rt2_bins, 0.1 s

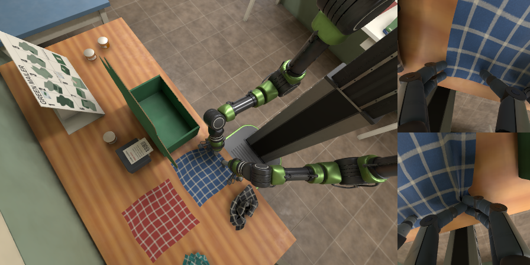R 386 -192 14, 0 0 -100, -26 -97 0, 0, tips 0 -3 139, 12 6 143, -12 8 144. L 381 -43 17, 0 0 -100, 25 -97 0, 61, tips 0 39 145, 12 -38 146, -12 -40 146. Base. Camera 666 -113 934, -28 -19 -94, -79 60 12

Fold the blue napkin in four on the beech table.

0 128 128 128 128 128 128 255 128 128 128 128 128 128 128 128 128 128 128 128 128 128 128 182 128 124 128 128 131 128 128 131 128 128 128 128
